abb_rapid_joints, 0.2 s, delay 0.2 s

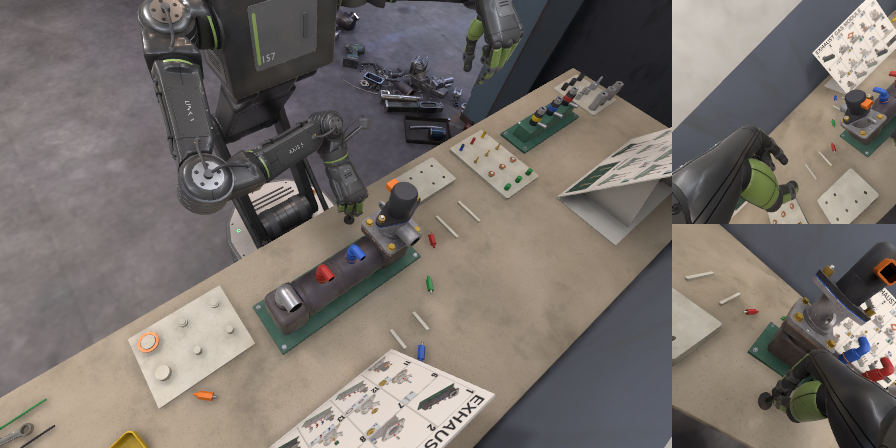R joints 70 20 -100 118 29 -92 102, 393 -5 61, 0 0 -100, 100 0 0, 0, tips 16 41 124, 24 49 125, 6 55 125, -10 40 64, -21 39 58. L joints 87 57 -46 120 79 -102 45, 430 237 384, 0 0 -100, -99 17 0, 15, tips 15 -26 124, 15 -67 125, 7 -44 74, -10 -40 66, -21 -39 60. Torso joints 443. Base. Camera 769 -378 821, -40 35 -85, 58 81 6
T_ROB_R: MoveAbsJ [70.0,20.1,-100.2,118.3,29.1,-92.1,102.2], vmax, fine, tool0;
T_ROB_R: g_MoveTo 0.0;
T_ROB_R: Set_thumb [15.5,40.5,124.3];
T_ROB_R: Set_index [23.5,49.5,125.5];
T_ROB_R: Set_middle [6.2,55.5,125.5];
T_ROB_R: Set_ring [-9.8,40.0,63.8];
T_ROB_R: Set_little [-21.1,39.0,57.5];
T_ROB_L: MoveAbsJ [86.5,57.4,-46.4,119.7,79.3,-102.3,45.4], vmax, fine, tool0;
T_ROB_L: g_MoveTo 14.6;
T_ROB_L: Set_thumb [15.0,-26.0,124.1];
T_ROB_L: Set_index [14.9,-67.2,125.2];
T_ROB_L: Set_middle [6.7,-43.8,74.3];
T_ROB_L: Set_ring [-9.8,-39.9,65.5];
T_ROB_L: Set_little [-21.0,-39.3,59.8];
Set_torso [443.4];
Set_base [0.0,0.0,0.0];

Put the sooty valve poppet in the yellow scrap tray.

T_ROB_R: MoveAbsJ [72.4,20.1,-99.3,119.9,31.9,-93.4,102.5], vmax, fine, tool0;
T_ROB_R: Set_thumb [15.6,47.0,123.0];
T_ROB_R: Set_index [22.9,46.8,124.9];
T_ROB_R: Set_middle [6.3,50.9,124.5];
T_ROB_R: Set_ring [-9.8,40.5,60.4];
T_ROB_R: Set_little [-21.2,39.5,54.8];
T_ROB_L: g_MoveTo 14.0;
T_ROB_L: Set_thumb [15.2,-25.9,124.1];
T_ROB_L: Set_index [14.8,-67.3,125.1];
T_ROB_L: Set_middle [6.6,-43.8,74.4];
T_ROB_L: Set_ring [-9.8,-39.9,65.2];
T_ROB_L: Set_little [-21.6,-39.4,59.1];
Set_base [0.0,0.1,0.0];
